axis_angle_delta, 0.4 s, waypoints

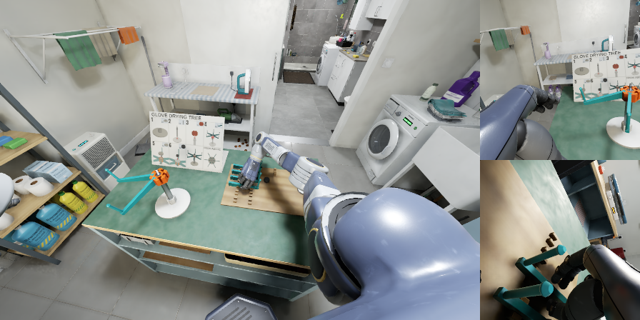R 526 -310 893, 24 35 -91, -78 63 4, 21, tips 15 28 124, 24 65 125, 7 64 125, -10 41 66, -21 39 60. L 515 350 1169, 15 -58 -80, -92 21 -32, 96, tips 15 12 123, 21 -106 124, 4 -106 125, -13 -107 122, -28 -104 102. Base. Camera 106 -42 1532, 63 -36 -69, -50 -87 0

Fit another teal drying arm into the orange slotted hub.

right position: 0.0 -0.1 -0.8; rotation: 0.82 0.56 0.05 0.7; gripper: 2.2; thumb: 0.0 0.0 0.0; index: 0.1 0.0 0.0; middle: 0.1 0.0 0.0; ring: 0.0 0.0 -0.2; little: 0.0 0.0 0.0
left position: 0.0 0.1 0.0; rotation: 0.22 -0.94 0.28 0.2
base: 0.0 0.0 0.0
